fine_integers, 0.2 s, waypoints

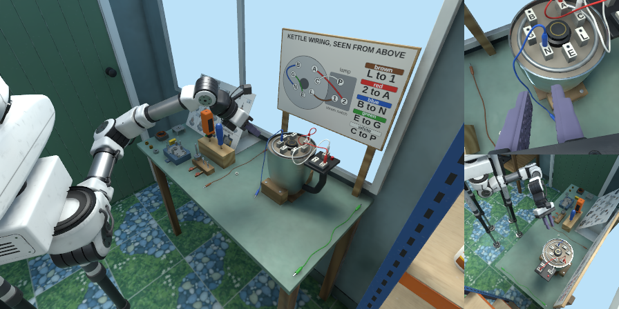R 746 249 281, 66 5 -75, 21 -97 11, 22. Base. Camera 503 -428 726, 19 78 -60, 96 -27 -5
74620,24861,28053,28884,3646,10965,2188,0,0,0

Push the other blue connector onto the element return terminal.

73946,25073,21871,28986,6753,7410,2188,-59,43,6
